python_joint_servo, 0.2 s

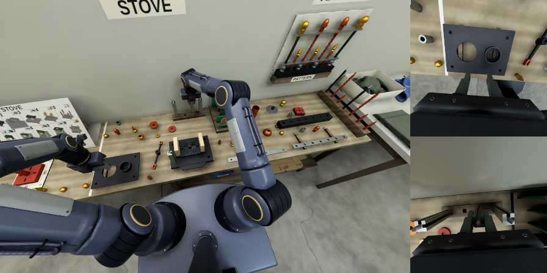R joints -14 69 0 46 -28 57 25, 699 -59 128, 26 0 -97, -1 -100 0, 22. L joints 31 15 -2 115 -24 41 -16, 341 409 140, 0 -1 -100, 0 -100 1, 38. Torso joints 476. Base. Camera 41 -12 756, 52 -11 -85, -20 -98 0
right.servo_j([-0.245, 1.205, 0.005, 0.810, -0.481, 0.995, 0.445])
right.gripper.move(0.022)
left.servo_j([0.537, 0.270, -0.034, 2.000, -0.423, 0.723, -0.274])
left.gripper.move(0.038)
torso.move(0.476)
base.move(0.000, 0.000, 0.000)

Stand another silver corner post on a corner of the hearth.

right.servo_j([-0.256, 1.166, 0.012, 0.806, -0.472, 1.037, 0.431])
right.gripper.move(0.001)
left.servo_j([0.538, 0.270, -0.034, 2.001, -0.423, 0.722, -0.274])
